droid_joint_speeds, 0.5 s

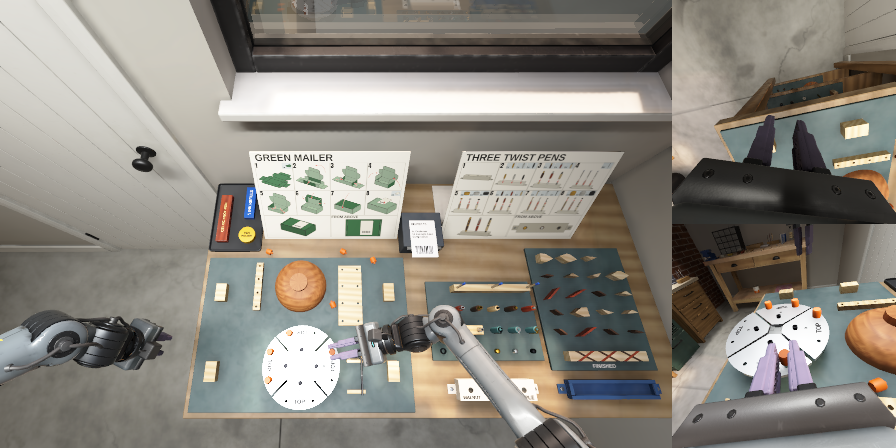R joints -4 20 -31 73 -69 5 157, 202 3 953, -19 92 -34, 98 21 0, 16. L joints 25 82 -80 112 -39 -25 -6, 220 431 991, 0 0 -100, 92 -40 0, 27. Torso joints 786. Base. Head 0 69. Camera 216 0 1813, 36 0 -93, 0 -100 0

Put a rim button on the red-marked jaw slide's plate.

[0.02, -0.01, -0.01, -0.06, -0.01, 0.03, -0.02, 1.00, 0.00, 0.00, 0.00, 0.00, 0.00, 0.00, 0.00, 0.72, 0.000, 0.000, 0.000, 0.000, 0.00, 0.00]
